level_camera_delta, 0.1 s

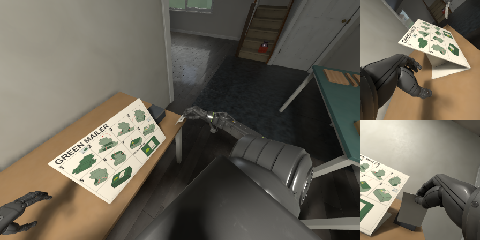R 27 483 453, -85 52 11, -46 -82 34, 0, tips 12 36 103, 17 43 104, 7 44 105, -9 36 47, -18 35 42. L -459 488 38, 4 96 26, -16 26 -95, 58, tips 13 -4 105, 18 -75 105, 3 -75 105, -11 -75 102, -23 -75 92. Base. Head -41 49. Camera 663, 0 75 66, 100 0 0

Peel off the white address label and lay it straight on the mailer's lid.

R498504506499500500500t505522490i500487493m497489493r500500500l501499501 L498502506499500500499t499500499i500500500m500500500r500500500l500499499 B498510500
